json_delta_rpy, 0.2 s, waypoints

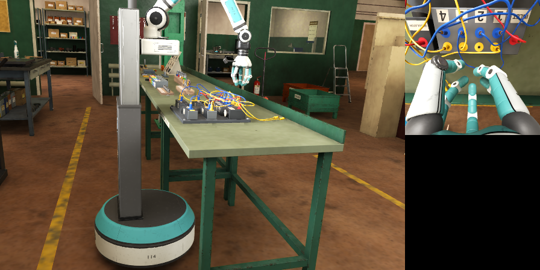R 511 -131 1039, -2 -2 -100, 80 59 -3, 41, tips 0 -37 147, 16 -5 147, 14 20 147, -14 19 147, -15 -5 147. Base. Camera -199 -1938 1259, 26 93 -26, 97 -26 4

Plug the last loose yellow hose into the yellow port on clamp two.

{"arm": {"position": {"x": 21.6, "y": -16.1, "z": -5.0}, "rotation": {"roll": -0.4, "pitch": 0.1, "yaw": -30.9}, "thumb": {"thumb_x": 0.0, "thumb_y": -0.6, "thumb_z": -0.2}, "index": {"index_x": -0.3, "index_y": 0.1, "index_z": -0.2}, "middle": {"middle_x": 0.2, "middle_y": 0.0, "middle_z": 0.2}, "ring": {"ring_x": 0.3, "ring_y": 0.0, "ring_z": -0.4}, "little": {"little_x": -0.7, "little_y": -0.5, "little_z": 0.9}}, "base": {"forward": 0.3, "left": -0.2, "turn_left": 0.0}}
